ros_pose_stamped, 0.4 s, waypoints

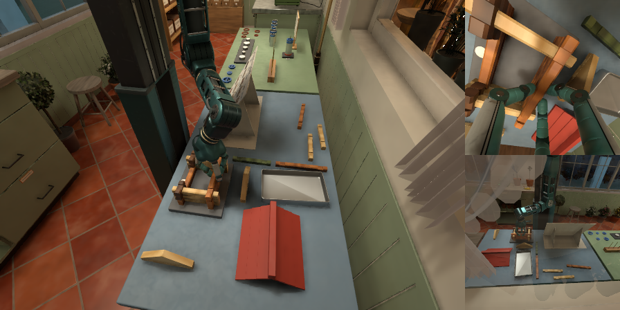R 169 -212 88, 13 -2 -99, 99 1 13, 21, tips 0 -22 153, 14 8 152, -15 9 151. Base. Camera 338 -671 666, -17 68 -71, 98 21 -3
pose: {position: {x: 0.1690, y: -0.2121, z: 0.0877}, orientation: {x: 0.703, y: 0.709, z: 0.038, w: 0.052}}
gripper: {position: 0.0206}
thumb: {thumb_x: 0.0000, thumb_y: -0.0222, thumb_z: 0.1528}
index: {index_x: 0.0137, index_y: 0.0079, index_z: 0.1523}
middle: {middle_x: -0.0154, middle_y: 0.0089, middle_z: 0.1515}
base: {forward: 0.0000, left: 0.0000, turn_left: 0.000}

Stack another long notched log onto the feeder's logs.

pose: {position: {x: 0.1712, y: -0.2122, z: 0.0856}, orientation: {x: 0.703, y: 0.709, z: 0.038, w: 0.052}}
gripper: {position: 0.0054}
thumb: {thumb_x: 0.0000, thumb_y: -0.0160, thumb_z: 0.1508}
index: {index_x: 0.0121, index_y: 0.0039, index_z: 0.1510}
middle: {middle_x: -0.0154, middle_y: 0.0049, middle_z: 0.1505}
base: {forward: 0.0001, left: 0.0000, turn_left: 0.000}
